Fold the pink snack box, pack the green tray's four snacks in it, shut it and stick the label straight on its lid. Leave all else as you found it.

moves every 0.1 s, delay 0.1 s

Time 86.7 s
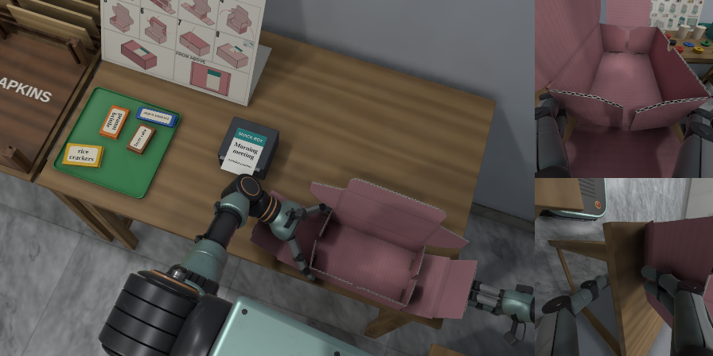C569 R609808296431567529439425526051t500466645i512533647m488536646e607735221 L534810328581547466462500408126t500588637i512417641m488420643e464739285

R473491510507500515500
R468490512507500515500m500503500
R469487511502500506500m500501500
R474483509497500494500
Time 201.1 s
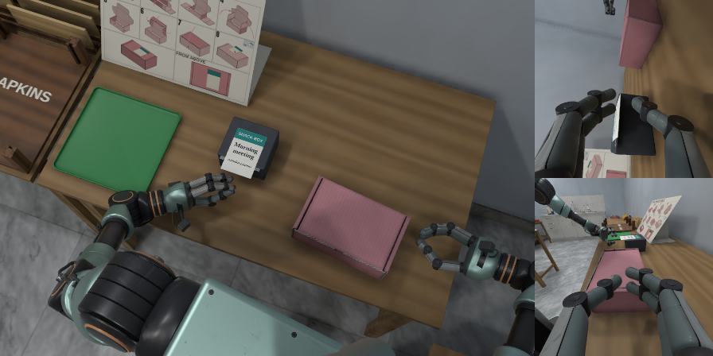C569 R584784322413523543544500590005t500489646i512510647m488510646e592744236 L477801359597508525496599487021t500520645i512481646m488481647e422741288

L506498517
L507499518
L507499517
L506499515
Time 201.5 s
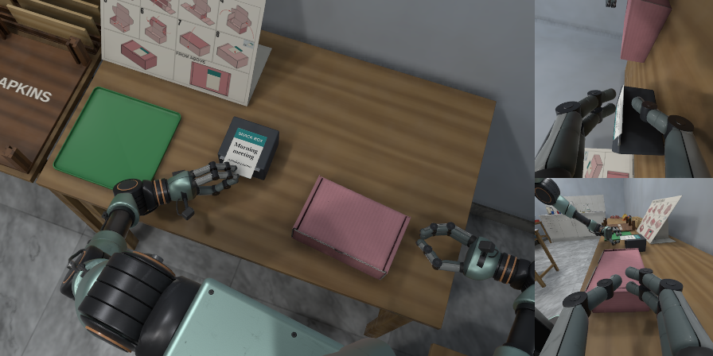C569 R584784323413523543544500590005t500489646i512510647m488510646e592744236 L480801366597508525496599487021t500520645i512481646m488481647e425741293

L503499509
hold
hold
Lt500497500i500503500m500504500
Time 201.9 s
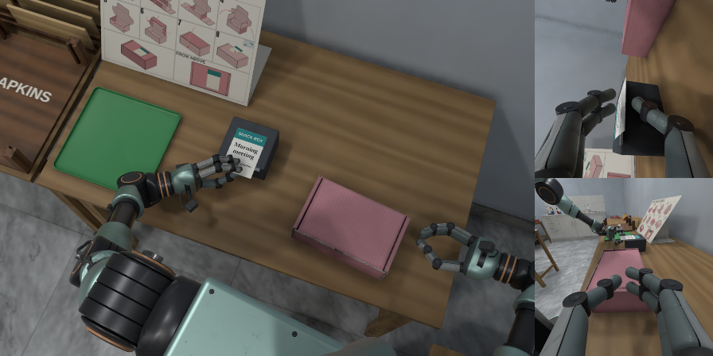C569 R584784323413523543544500590005t500489646i512510647m488510646e592744235 L481801370597508524496599487021t500520645i512481646m488481647e428741298

R500499499 Lt500496500i500504500m500505500
Lt500496500i500504500m500505500
Lt500496500i500504500m500505500
Lt500496500i500504500m500505500
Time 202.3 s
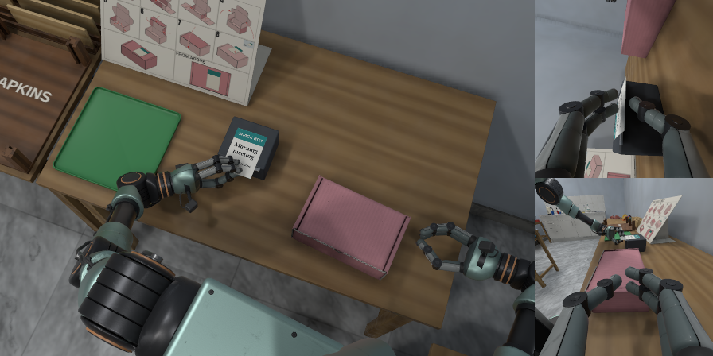C569 R584784323413523543544500590005t500489646i512510647m488510646e592744235 L481801370597508525496599487013t500516645i512485646m488486647e428741298

Lt500496500i500504500m500505500
Lt500496500i500504500m500505500
Lt500496500i500504500m500505500
Lt500496500i500504500m500501500
